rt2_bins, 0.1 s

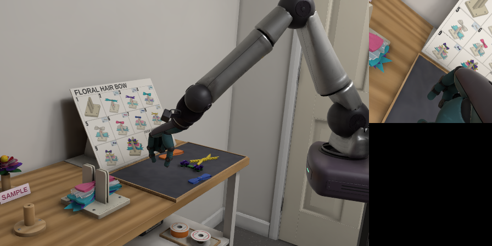R 583 145 92, 1 0 -100, 93 -37 1, 21, tips 15 22 124, 15 72 125, 6 43 74, -10 40 66, -21 39 60. Base. Camera 246 1155 489, 25 -94 -25, -96 -27 5

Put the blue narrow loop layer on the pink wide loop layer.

0 115 115 125 128 129 126 200 128 128 128 128 128 128 128 128 128 128 128 128 128 128 128 128 128 128
